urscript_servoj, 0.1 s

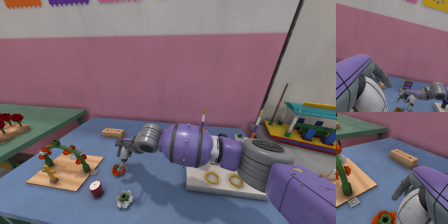R joints 109 15 -84 87 -126 48 -109, 582 150 58, -12 48 -87, 96 29 2, 40, tips 15 9 125, 15 84 126, 7 44 75, -10 40 66. L joints 126 125 -61 115 150 -66 10, 313 367 360, 17 -76 -62, -98 -4 -21, 42, tips 15 -8 124, 15 -86 125, 7 -44 74, -10 -41 66. Torso joints 294. Base. Head -6 26. Camera 212 -10 448, 90 -9 -43, -10 -99 0
servoj([1.9030, 0.2704, -1.4610, 1.5129, -2.1963, 0.8326, -1.8955]) # right
rq_move(149) # right
set_thumb([0.015, 0.009, 0.125]) # right
set_index([0.015, 0.084, 0.126]) # right
set_middle([0.007, 0.044, 0.075]) # right
set_ring([-0.010, 0.040, 0.066]) # right
servoj([2.1907, 2.1780, -1.0660, 2.0093, 2.6144, -1.1463, 0.1699]) # left
rq_move(143) # left
set_thumb([0.015, -0.008, 0.124]) # left
set_index([0.015, -0.086, 0.125]) # left
set_middle([0.007, -0.044, 0.074]) # left
set_ring([-0.010, -0.041, 0.066]) # left
set_torso([0.294])
set_base([0.000, 0.000, 0.0000])
set_head([-0.1051, 0.4491])

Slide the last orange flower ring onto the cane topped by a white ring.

servoj([1.8717, 0.2587, -1.4744, 1.4944, -2.2318, 0.8076, -1.8869]) # right
rq_move(152) # right
set_thumb([0.015, 0.010, 0.125]) # right
set_index([0.015, 0.082, 0.126]) # right
set_ring([-0.010, 0.040, 0.067]) # right
set_middle([0.007, -0.044, 0.073]) # left
set_base([0.000, 0.000, -0.0004])
set_head([-0.1037, 0.4506])
